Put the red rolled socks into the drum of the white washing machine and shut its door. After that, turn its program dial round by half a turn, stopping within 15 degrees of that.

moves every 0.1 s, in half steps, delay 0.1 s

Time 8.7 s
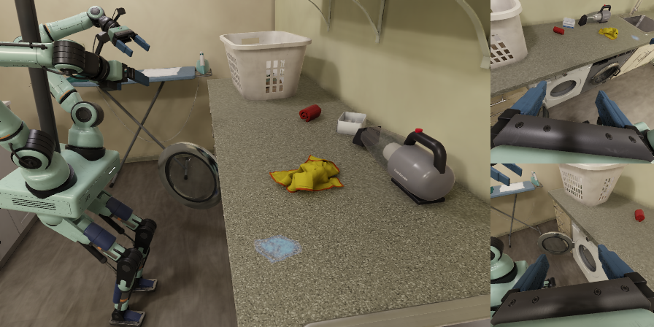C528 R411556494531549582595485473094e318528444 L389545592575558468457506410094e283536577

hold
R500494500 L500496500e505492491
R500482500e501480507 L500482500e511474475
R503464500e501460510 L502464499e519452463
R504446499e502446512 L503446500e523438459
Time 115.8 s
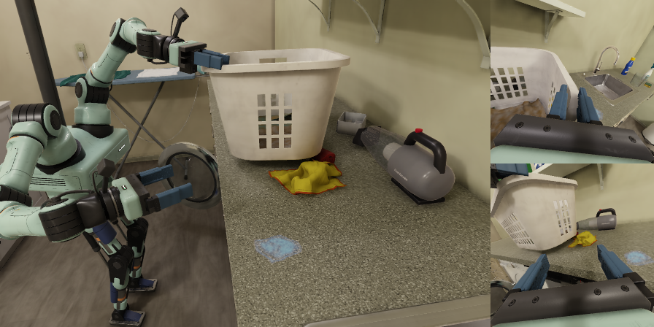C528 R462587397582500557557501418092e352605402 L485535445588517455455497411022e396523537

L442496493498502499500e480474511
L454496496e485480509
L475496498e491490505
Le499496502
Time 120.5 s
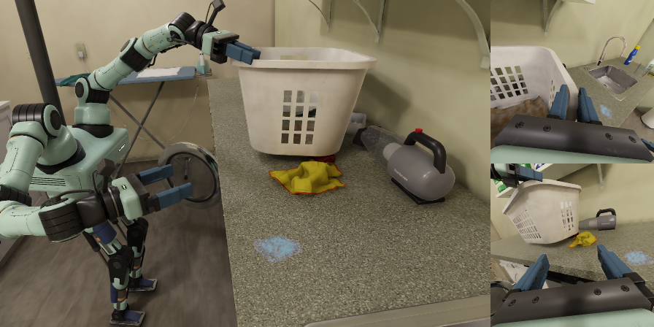C528 R462586397582500557557501418092e352605402 L505533451581530449447499415022e405539530

L487494501500510506500
hold
L496500500498504504500
hold
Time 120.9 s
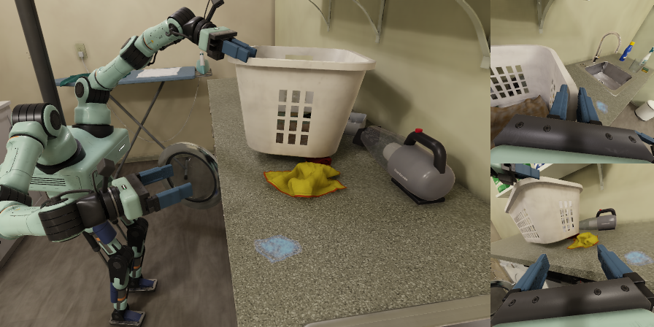C528 R462586397582500557557501418092e352605402 L503532451578532446444499417021e406538531

hold
L489498500500506504500
L480496501503508508500
L473492502504510510500
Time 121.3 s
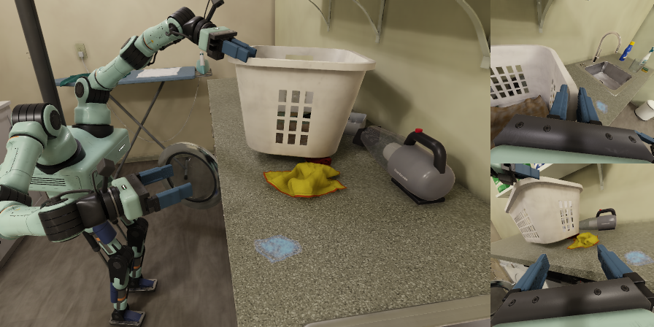C528 R462586397582500557557501418092e352605402 L503532451578533446444499417021e405537532

L468492500504512510500
L465490501502512510500
L464492503501512507500
L464492503501512507500
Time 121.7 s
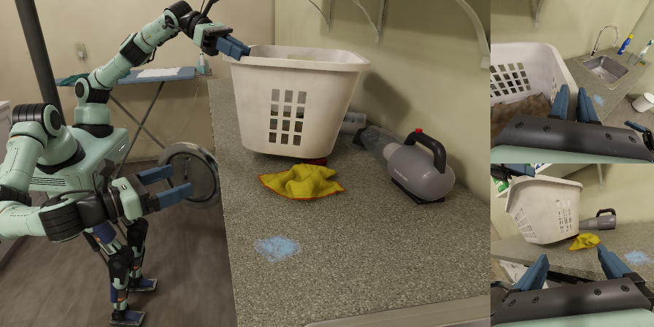C528 R462586397582500557557501418092e352605402 L498531452574539445440498420020e405534535

L469492502501512503500
L478494502501508503500
hold
hold
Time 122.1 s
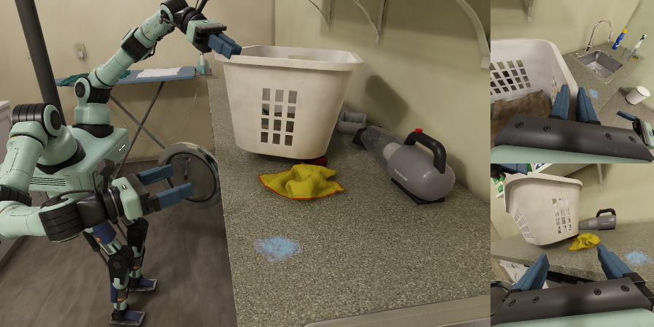C528 R462586397582500557557501418092e352605402 L493530452570541441436498423019e405532539

hold
L499498502502502501500
hold
L499500502
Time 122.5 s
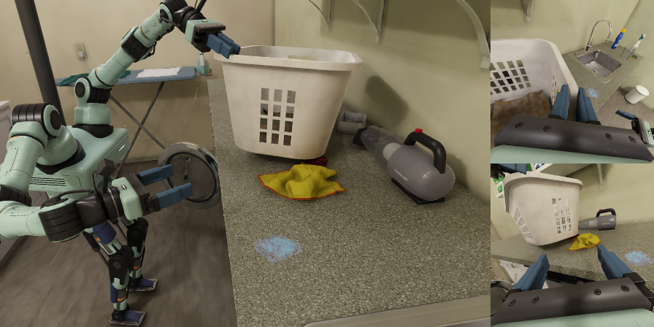C528 R462586397582500557557501418092e352605402 L493530452569541441436497423019e405532539

L502504501502498496500
L503512499502496494500
L502522496503496493500
L496526490506498496500
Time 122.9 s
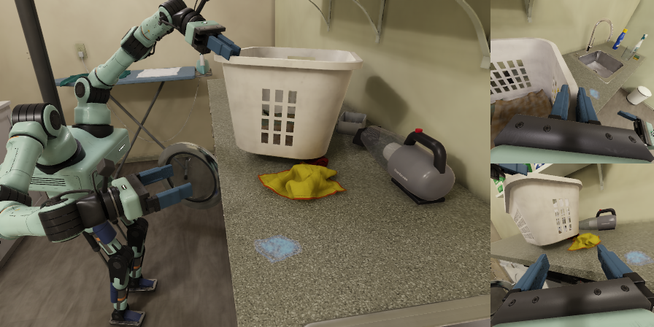C528 R462586397582500557557501418092e352605402 L493532452571541442437499422019e405531539

L490526483508502497500
L481520479509504499500
L471514477506508500500
L463506478506510502500
